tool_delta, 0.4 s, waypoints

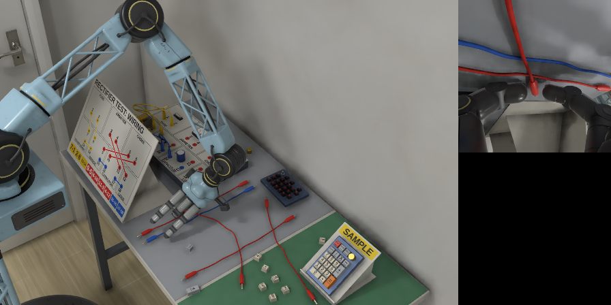R -140 1349 1281, -52 85 10, -49 -20 -85, 19, tips 0 -22 157, 30 124 157, 0 20 160, -30 125 157. Base. Camera 1358, 0 65 76, 100 -1 0

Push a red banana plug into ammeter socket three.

R502499504500500500492t500504501i500500500m500495500r500500500 B500500500
